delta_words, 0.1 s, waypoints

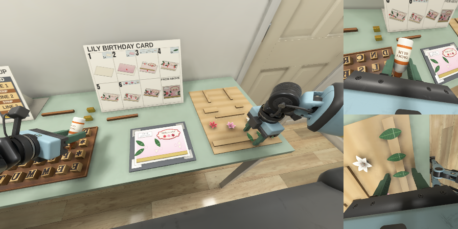R 330 460 283, 0 100 -1, 18 -1 -98, 57. L -322 369 235, 20 66 72, 96 0 -26, 33. Base. Head -10 49. Camera 479, 0 76 66, 100 0 0

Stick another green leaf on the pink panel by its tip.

R right 0 ccw 1 close 3 L right 1 tipaway 0 close 9 B500501500 E501500
